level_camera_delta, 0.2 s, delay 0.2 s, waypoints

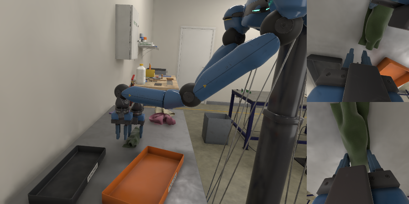R -78 451 1009, -1 100 0, -100 -1 8, 54. L -133 405 881, 0 100 0, 100 0 -8, 26. Base. Camera 469, 1 24 97, 100 -5 0

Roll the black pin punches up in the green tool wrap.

R506497499501500518490 L500501500500500501500 B500500500
